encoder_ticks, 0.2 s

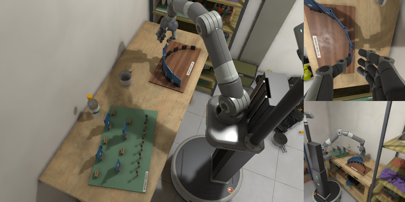R joints 48 40 -13 76 -3 71 -69, 460 -547 231, 14 -2 -99, 95 -28 14, 18, tips 0 -21 176, 30 20 178, 0 20 178, -30 19 178. Torso joints 860. Base. Camera 361 697 1338, 9 -55 -83, -99 -15 0
2595,2508,1899,2907,2017,2855,1266,18,0,-21,176,30,20,178,0,20,178,-30,19,178,860,0,0,2048

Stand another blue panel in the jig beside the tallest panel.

2561,2448,1893,2943,1995,2882,1280,22,0,-24,176,30,21,178,0,22,178,-30,22,178,860,0,0,2048
